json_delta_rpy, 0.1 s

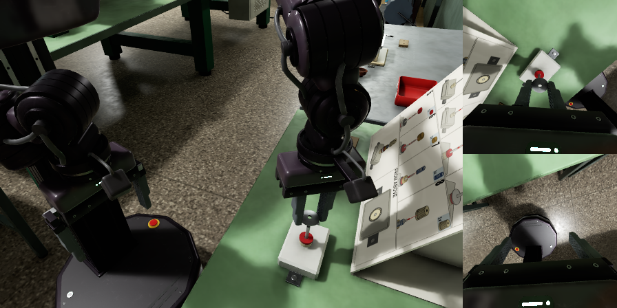R 362 -102 118, 0 0 -100, 0 -100 0, 110. L 590 107 103, 0 1 -100, -68 -73 0, 30. Base. Camera 696 -209 490, -50 59 -63, 79 62 -4

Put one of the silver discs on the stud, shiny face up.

{"right": {"position": {"x": -0.2, "y": 0.4, "z": 0.1}}, "left": {"position": {"x": 0.2, "y": 0.9, "z": -1.4}, "grip": 0.24}}
